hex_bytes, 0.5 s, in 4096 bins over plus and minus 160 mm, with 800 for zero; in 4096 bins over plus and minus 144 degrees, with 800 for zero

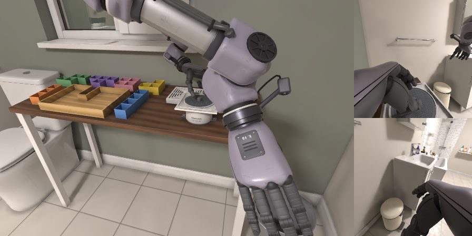R 170 293 223, 43 90 -5, -11 0 -99, 96, tips 15 -12 123, 26 105 124, 5 106 125, -16 106 122, -40 102 103. L 74 313 713, 2 74 -68, -92 29 28, 31, tips 15 -24 124, 23 -70 126, 5 -70 125, -11 -40 66, -27 -37 59. Base. Camera 427, -2 51 86, 100 3 0

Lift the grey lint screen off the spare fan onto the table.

8008008008008008000008008008008008008008008008008008008008008008007A182886B800800800CB58057B88067F2860801800834800800800800800800800800800800
